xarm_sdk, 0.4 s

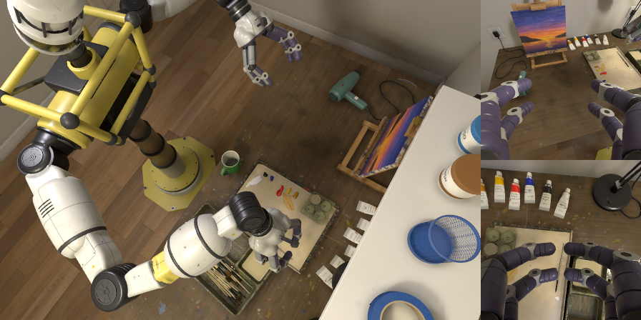R 900 -313 951, 39 -9 -92, -14 -99 4, 15, tips 29 -22 210, 29 18 210, -29 18 210, -29 -18 210. L 667 311 1109, 70 -32 -64, -44 -90 -4, 130, tips 29 78 235, 29 -78 235, -29 -78 235, -29 77 234. Camera 891 -403 2075, -22 29 -93, 93 36 -11
right.set_servo_cartesian([899.8, -312.9, 951.2, 177.6, -23.6, -7.2])
right.set_gripper_position(62)
right.move_thumb(29.5, -22.0, 210.2)
right.move_index(29.5, 18.3, 210.0)
right.move_middle(-29.5, 18.3, 210.0)
right.move_ring(-29.5, -18.2, 210.0)
left.set_servo_cartesian([666.9, 310.9, 1109.4, -176.8, -49.9, -28.7])
left.set_gripper_position(546)
left.move_thumb(29.5, 77.6, 234.5)
left.move_index(29.5, -77.7, 234.7)
left.move_middle(-29.5, -77.6, 234.7)
left.move_ring(-29.5, 77.3, 234.4)

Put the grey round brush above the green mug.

right.set_servo_cartesian([932.4, -323.0, 881.8, 178.3, -25.3, -6.9])
right.set_gripper_position(29)
right.move_thumb(29.5, -20.4, 210.1)
right.move_index(29.5, 16.9, 210.5)
right.move_middle(-29.5, 16.9, 210.5)
right.move_ring(-29.5, -17.8, 209.5)
left.set_servo_cartesian([659.7, 431.5, 1120.7, -179.0, -51.6, -12.2])
left.set_gripper_position(547)
left.move_thumb(29.5, 77.7, 234.5)
left.move_index(29.5, -77.5, 235.0)
left.move_middle(-29.5, -78.3, 234.7)
left.move_ring(-29.5, 77.6, 234.4)
